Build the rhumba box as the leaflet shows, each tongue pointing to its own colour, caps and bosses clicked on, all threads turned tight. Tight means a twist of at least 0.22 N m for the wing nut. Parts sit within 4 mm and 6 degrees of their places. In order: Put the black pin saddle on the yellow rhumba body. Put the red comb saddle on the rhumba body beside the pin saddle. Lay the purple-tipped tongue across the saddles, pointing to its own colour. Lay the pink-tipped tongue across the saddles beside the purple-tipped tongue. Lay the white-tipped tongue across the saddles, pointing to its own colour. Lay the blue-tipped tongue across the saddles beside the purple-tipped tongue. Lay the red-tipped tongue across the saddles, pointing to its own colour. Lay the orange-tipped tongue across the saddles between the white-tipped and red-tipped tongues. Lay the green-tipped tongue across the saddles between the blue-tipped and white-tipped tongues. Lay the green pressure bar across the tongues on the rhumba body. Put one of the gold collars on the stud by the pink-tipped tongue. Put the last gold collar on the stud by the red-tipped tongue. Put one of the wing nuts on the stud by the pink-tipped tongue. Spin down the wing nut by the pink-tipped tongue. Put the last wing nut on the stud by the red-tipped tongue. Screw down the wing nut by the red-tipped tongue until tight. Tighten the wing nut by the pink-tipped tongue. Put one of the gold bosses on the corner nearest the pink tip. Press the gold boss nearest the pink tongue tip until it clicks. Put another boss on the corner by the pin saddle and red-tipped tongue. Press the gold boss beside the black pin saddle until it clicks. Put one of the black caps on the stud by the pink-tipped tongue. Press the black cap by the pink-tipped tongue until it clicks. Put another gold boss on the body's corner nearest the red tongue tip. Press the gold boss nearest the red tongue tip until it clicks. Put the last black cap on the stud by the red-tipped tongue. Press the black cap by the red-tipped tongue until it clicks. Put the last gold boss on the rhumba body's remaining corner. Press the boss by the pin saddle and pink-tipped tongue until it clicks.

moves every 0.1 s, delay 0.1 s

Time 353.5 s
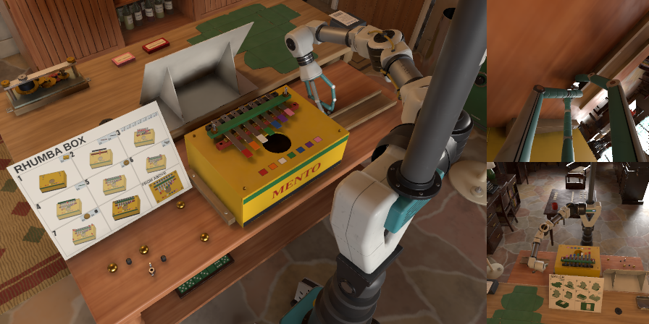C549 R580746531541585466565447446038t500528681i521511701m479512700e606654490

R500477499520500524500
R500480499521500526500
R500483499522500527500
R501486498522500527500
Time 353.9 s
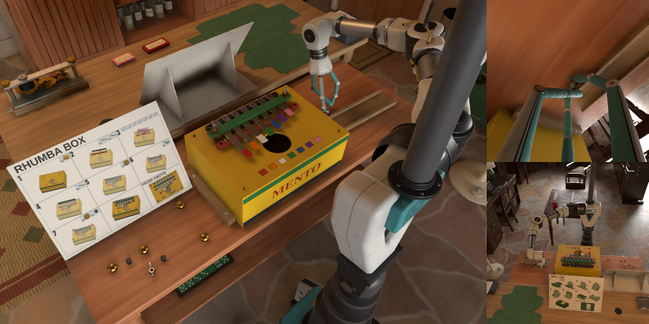C549 R579741533520597485574475438036t500528681i520511700m481511700e631646488

R500489498522500527500
R501492498522500527500
R501496498522500527500
R502500498522500527500
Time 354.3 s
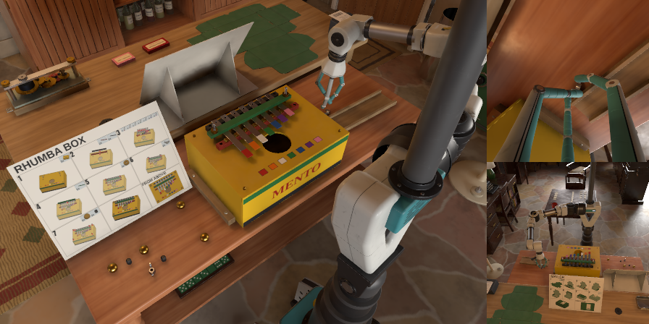C549 R578738534495600505577508436035t500528681i520511700m481511700e655645478

R502503497522500527500
R502506497522500526500
R501506497520500524500
R501505498517500520500
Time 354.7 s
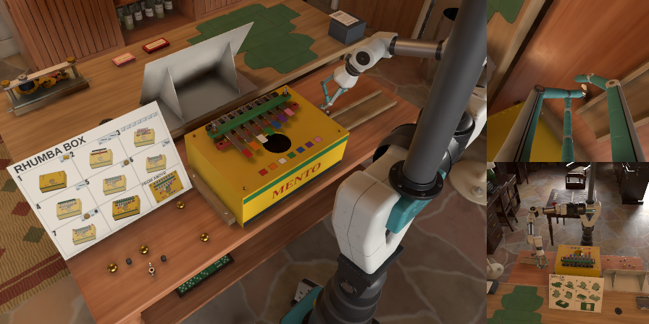C549 R576738536464588531568547444035t500528681i520511700m481511700e672646465

R500503498511500514500
hold
hold
hold
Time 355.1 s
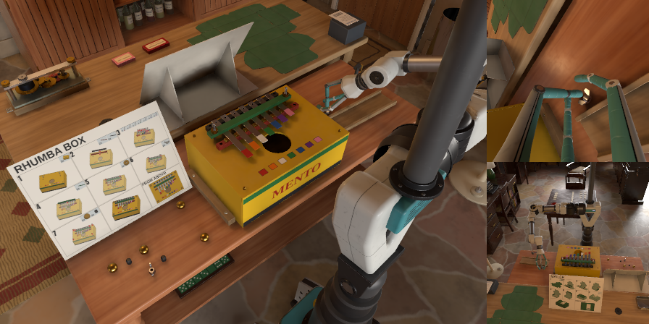C549 R576739537450575543558566452035t500528681i520511700m481511700e678646459

hold
hold
R499501498
R498505498
R497507498
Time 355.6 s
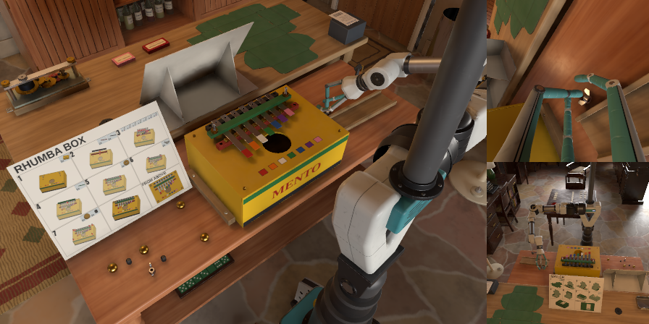C549 R576739537449574543557567452035t500528681i520511700m481511700e678646458

R497507498
hold
R498502498
hold
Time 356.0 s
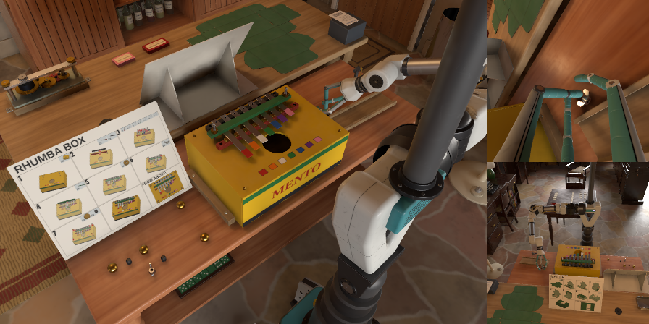C549 R575742537449574543557567452035t500528681i520511700m481511700e677646459

hold
hold
hold
Ri504503499m496503499
hold
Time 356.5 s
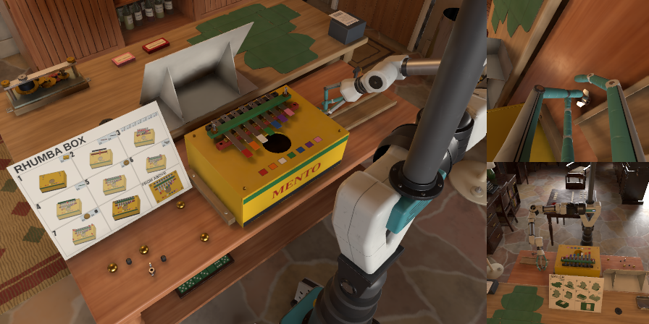C549 R575742537449574543557567452035t500528681i520511700m481511700e677646460

Ri505503500m495503500
Ri506503500m494504500
Ri506503500m494504500
Ri505503500m494503500
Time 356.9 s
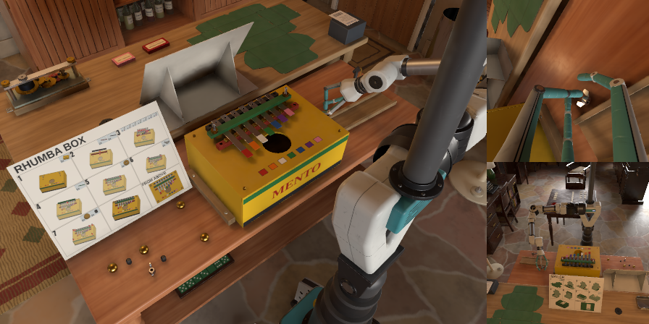C549 R575742537449574543557567452047t500528681i527515700m473515700e677646460

hold
hold
hold
R499490497
R499482497499500499500
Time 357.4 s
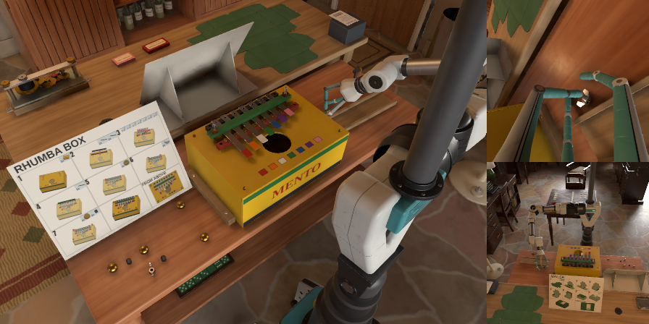C549 R575742537449574543557567452053t500528681i531517700m469517700e677646460

R499477498494500493500
R498478499488500486500
R498483500483500480500
R498488500481500477500
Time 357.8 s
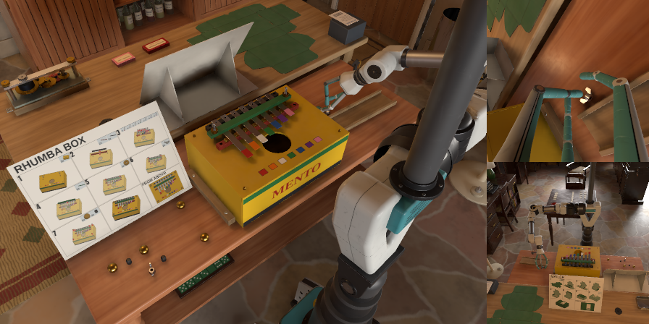C549 R575737536453579539561561449053t500528681i531517700m469518700e677646460

R499491500480500476500
R499494500480500476500e453498539
R499495500480500476500e448495539
R499496500482500477500
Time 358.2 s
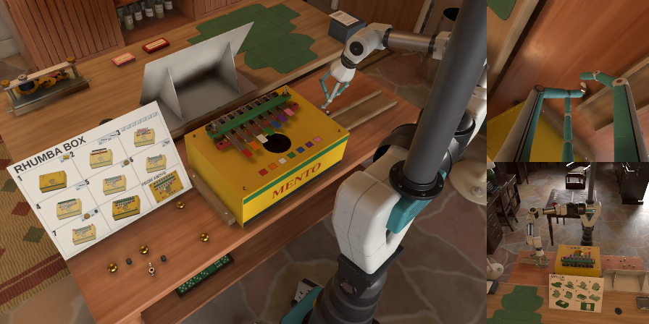C549 R577736536477596518573529439053t500528681i531518700m469517700e666646470

R499496500486500482500
R499497499490501487500
R500498498493501491500
R500498498
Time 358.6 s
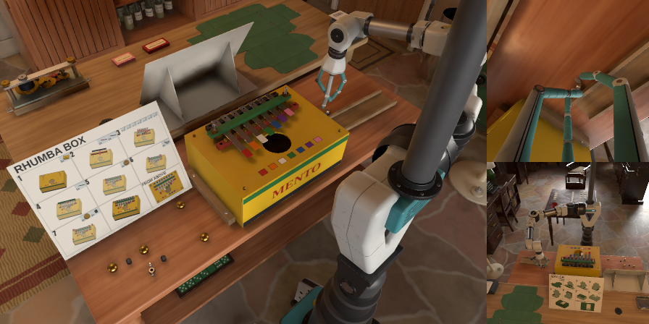C549 R577736535496600503576505436053t500528681i531518700m469517700e652645479

R500499499498500497500
R500499499499500498500
hold
hold
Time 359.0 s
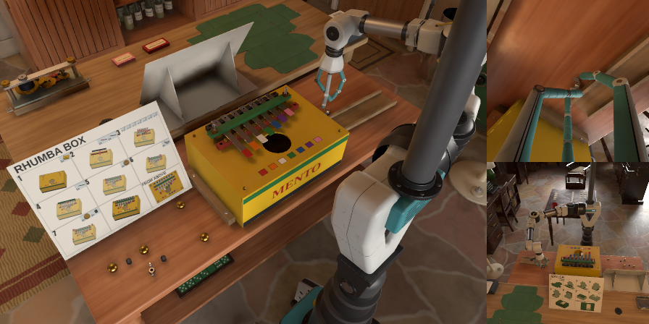C549 R578736535500600500576500435053t500528681i531518700m469517700e648644481

hold
hold
Rt500449518i491495500m510495500
hold
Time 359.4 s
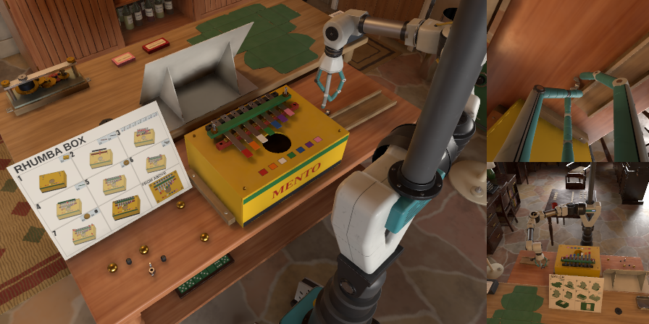C549 R578736535500600500576500435051t500525683i530517700m469517700e647644482

Rt500462511
hold
Rt500498500
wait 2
R503499494497495505500t500495500i504502500m496502500
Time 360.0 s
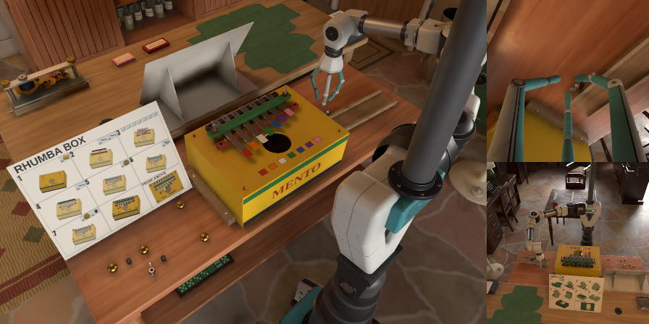C549 R578736535500600500576500435036t500476699i522512700m479512699e647644482

R506500489493489509500
R510501483489483515500
R512501480487479519500
R513502478487478522500
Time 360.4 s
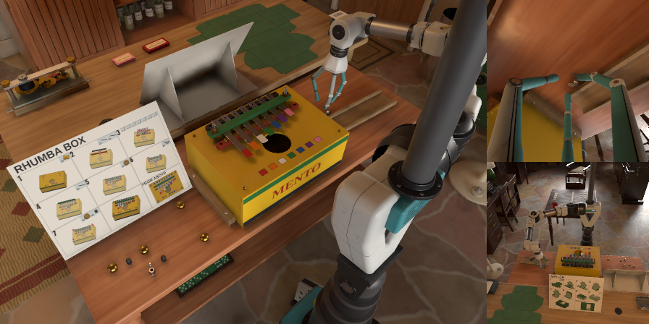C549 R579737531491599492583503445045t500471699i525514700m475514700e651645480

R513503479488478523500
R510507484491483520500
R507512489494488514500
R502515493497493508500
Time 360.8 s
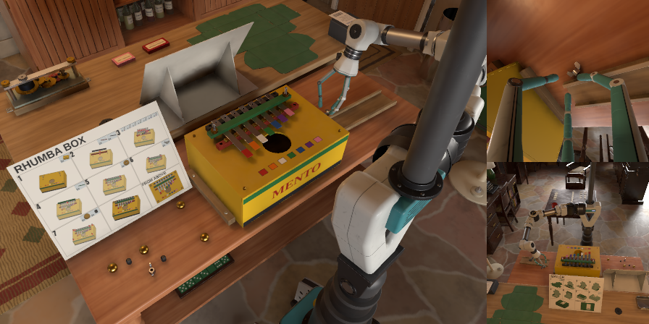C549 R581738525475594477591515461045t500471699i526515700m475514700e658648476

R498514497
R493510500
R488504503
R485501505
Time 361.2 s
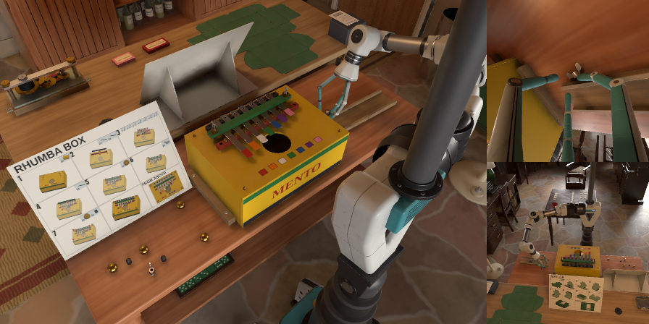C549 R581742524469591473592521467045t500471699i526515700m475514700e658650476

R484498505
R488491504501501499500
R494483502503502496500
R497481503508504489500
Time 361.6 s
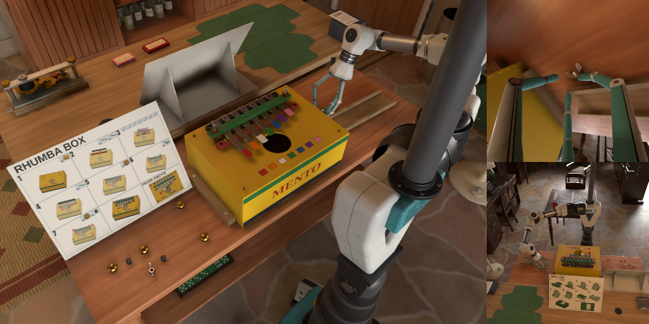C549 R577742525470591473592520466045t500471699i526515700m475514700e654651478

R497483505514506482500
R496488508518508477500
R495491509519508477500
R497494508515507482500e484488509
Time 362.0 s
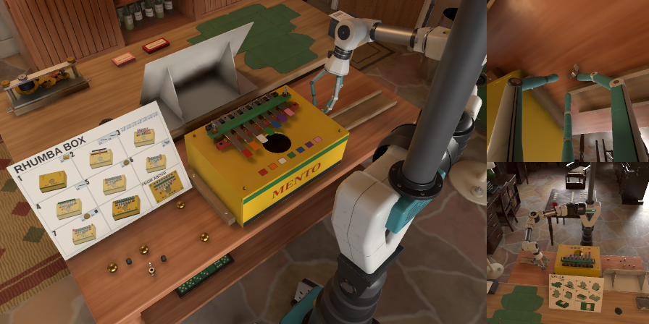C549 R576738528486598487592509462045t500471699i526515700m475514700e653648479

R498495506511505488500e487492507
R499496503506503493500
hold
hold
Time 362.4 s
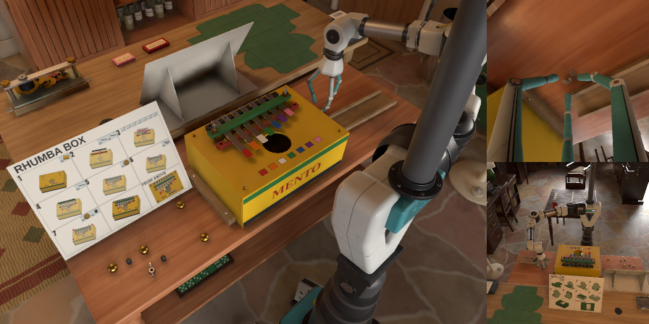C549 R577737531499600499591501458045t500471699i526515700m475514700e649645481

hold
hold
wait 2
R501506498501503500500t500501500i498499500m501499500
R503513498501506500500t500512497i484491495m516491495
